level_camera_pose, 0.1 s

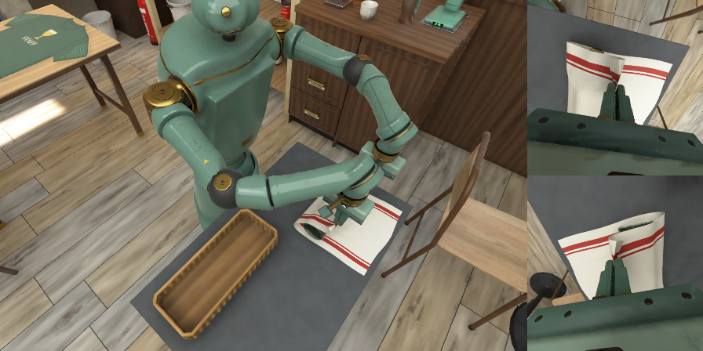R 202 695 376, 0 100 2, -76 -1 65, 3. L 313 697 509, -2 100 1, 76 2 -65, 3. Base. Camera 1605, 0 80 60, 100 1 0
R551674344500600502424499565003 L578674377498600501576502435003 B500500500

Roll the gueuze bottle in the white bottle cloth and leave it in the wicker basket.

R554683341501600500424500565005 L581683375500600500577500436006
